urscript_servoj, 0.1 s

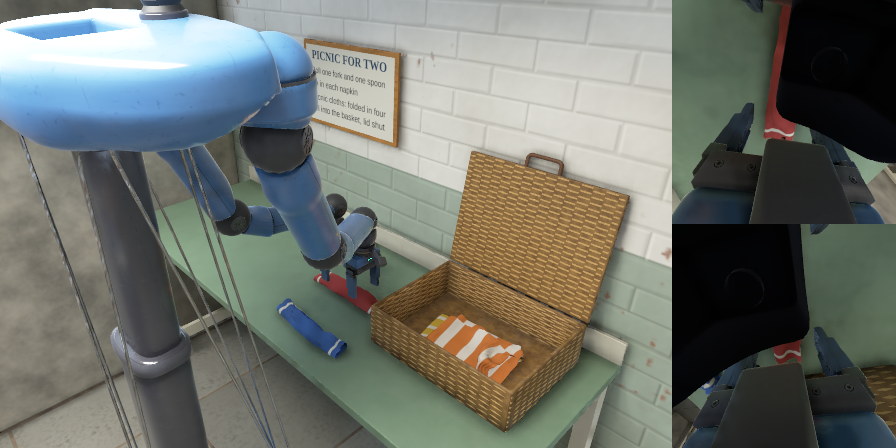R joints -27 25 56 0 -81 -61, 520 11 881, 0 0 -100, 100 -3 0, 82. L joints -11 16 69 0 -86 -81, 525 131 882, 0 0 -100, -100 3 0, 82. Torso joints 839. Base. Camera -407 -872 1772, 60 65 -47, 72 -69 -3
servoj([-0.4762, 0.4368, 0.9791, -0.0021, -1.4192, -1.0632]) # right
rq_move(32) # right
servoj([-0.1885, 0.2874, 1.2118, 0.0001, -1.4967, -1.4086]) # left
rq_move(33) # left
set_torso([0.839])
set_base([0.000, 0.000, 0.0000])

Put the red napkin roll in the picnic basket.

servoj([-0.4751, 0.4611, 0.8721, -0.0016, -1.3335, -1.0648]) # right
servoj([-0.1906, 0.3020, 1.1216, -0.0004, -1.4194, -1.4065]) # left
